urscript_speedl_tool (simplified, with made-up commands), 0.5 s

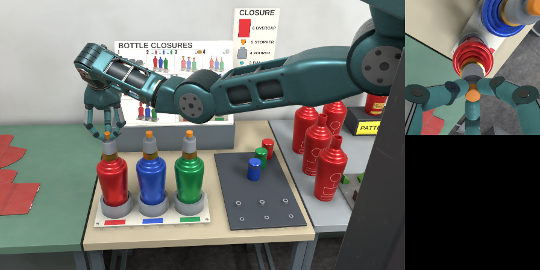R -242 560 877, 0 100 0, 12 0 -99, 14, tips 0 -14 151, 13 7 152, -14 8 152. Base. Camera 839, 1 54 84, 100 -2 0

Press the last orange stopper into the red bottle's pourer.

speedl(in_tool([0.007, -0.003, -0.047, 0.00, 0.00, 0.01]), a=5)
rq_move(219)
set_thumb([0.000, -0.014, 0.001])
set_index([0.013, 0.008, 0.000])
set_middle([-0.011, 0.008, 0.000])
set_base([0.000, 0.000, 0.000])
